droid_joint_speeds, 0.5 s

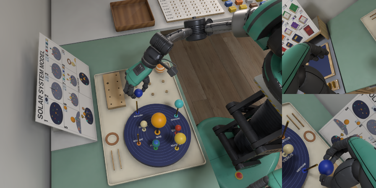R joints 55 43 -31 107 46 -87 26, 575 -211 171, -1 0 -100, 99 16 -1, 29, tips 15 25 124, 24 69 125, 6 69 125, -9 41 60, -21 40 54. L joints 71 76 -25 136 80 -99 52, 404 252 320, 0 0 -100, -100 -1 0, 96, tips 15 12 123, 21 -106 124, 4 -106 125, -12 -107 122, -28 -104 102. Torso joints 203. Base. Camera 717 257 911, -17 -52 -84, -94 34 -2

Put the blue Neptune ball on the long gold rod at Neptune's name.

[0.08, -0.07, -0.04, -0.08, -0.04, -0.01, -0.01, 0.85, 0.000, 0.000, 0.000, 0.000, 0.000, 0.000, 0.000, 0.000, 0.000, 0.000, 0.000, 0.000, 0.000, 0.000, 0.000, 0.00, 0.00, 0.00, 0.00, 0.00, 0.00, 0.00, 0.00, 0.000, 0.000, 0.000, 0.000, 0.000, 0.000, 0.000, 0.000, 0.000, 0.000, 0.000, 0.000, 0.000, 0.000, 0.000, 0.000, 0.000, 0.000, 0.000]
